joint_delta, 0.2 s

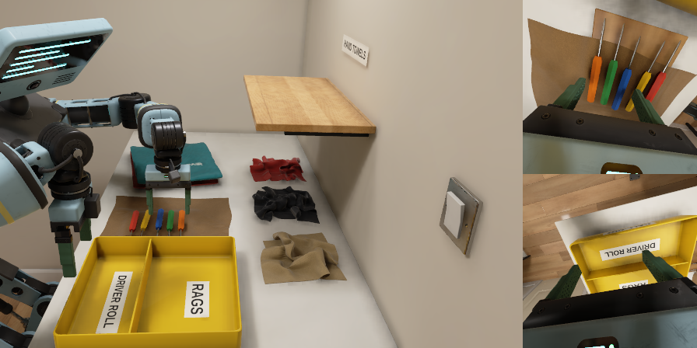R joints 162 81 -100 117 108 -111 39, 393 -420 161, 0 0 -100, 0 100 0, 110. L joints 132 0 -88 74 95 -94 -15, 531 -61 59, 0 1 -100, -100 -3 0, 84. Torso joints 271. Base. Camera 627 -1196 661, 12 91 -40, 99 -10 5

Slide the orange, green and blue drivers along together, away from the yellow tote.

L495499498498497502483500 B500500500
